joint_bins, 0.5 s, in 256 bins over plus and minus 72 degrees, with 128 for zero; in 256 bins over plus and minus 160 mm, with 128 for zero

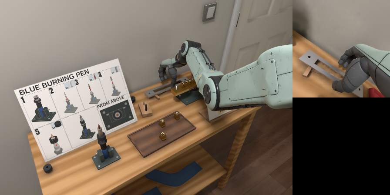R joints 9 39 52 17 -57 -29, 812 -50 874, 1 0 -100, 97 26 1, 59, tips 20 17 149, 31 95 150, 8 95 150, -13 48 79. Torso joints 716. Base. Camera -63 294 1532, 75 -19 -63, -26 -96 -2

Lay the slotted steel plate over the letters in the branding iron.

128 130 118 131 135 124 124 128 129 128 128 127 128 128 126 128 128 128 128 128 128 128 128
